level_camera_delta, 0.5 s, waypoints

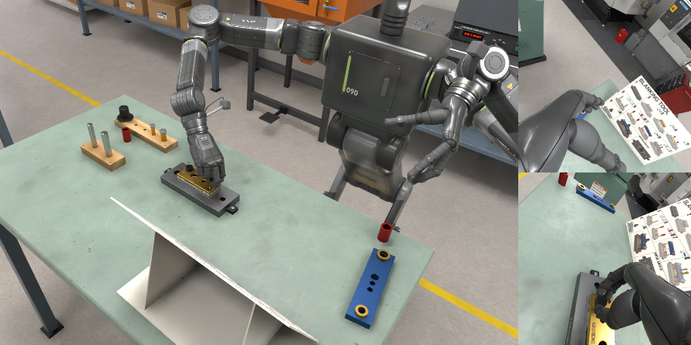R -94 748 882, 0 100 1, 53 1 -85, 14, tips 15 33 124, 24 61 125, 6 61 125, -9 41 58, -21 41 52. L 292 446 636, -88 47 -4, -25 -40 88, 96, tips 15 12 123, 21 -106 124, 4 -106 125, -13 -107 122, -28 -104 102. Base. Camera 816, 3 63 77, 100 -5 0

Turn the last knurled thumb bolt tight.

R500500500499567501487t501517495i498491497m500491497r499501499l500500500 L500500499500500500500 B500500500
